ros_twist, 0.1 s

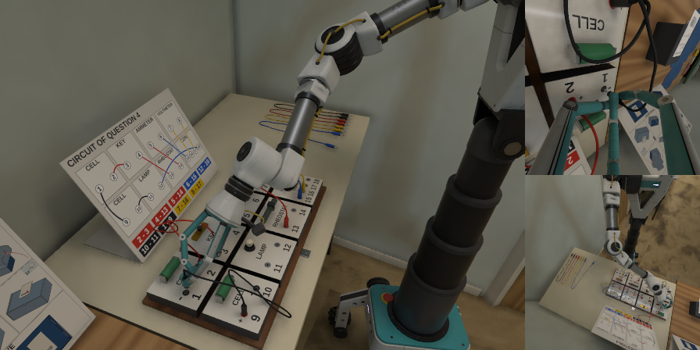R 661 295 81, 46 57 -68, 49 47 73, 17, tips 0 4 196, 19 7 198, 19 -9 178. Base. Camera 444 753 711, 9 -79 -60, -99 -12 0

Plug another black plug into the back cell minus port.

twist: {linear: {x: 0.000, y: -0.004, z: -0.017}, angular: {x: 0.00, y: 0.00, z: 0.00}}
gripper: {position: 0.002}
thumb: {thumb_x: 0.000, thumb_y: 0.000, thumb_z: 0.000}
index: {index_x: 0.000, index_y: 0.000, index_z: 0.000}
middle: {middle_x: 0.000, middle_y: 0.000, middle_z: 0.000}
cmd_vel: {linear: {x: 0.000, y: 0.000}, angular: {z: 0.00}}
